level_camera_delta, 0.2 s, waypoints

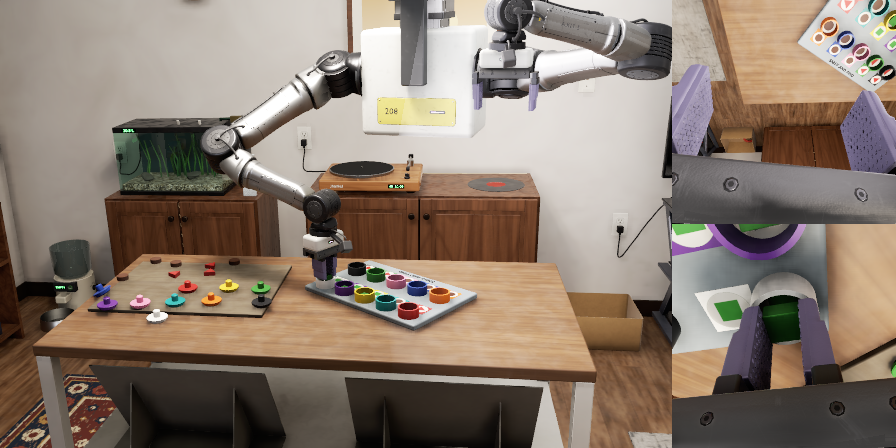R -50 650 1676, 0 100 0, -71 0 -70, 23. L 325 203 1406, 0 100 0, -93 0 37, 94. Base. Camera 705, -1 30 95, 100 3 0

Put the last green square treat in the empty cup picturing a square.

R500503500500500500496 L500500500 B500500500
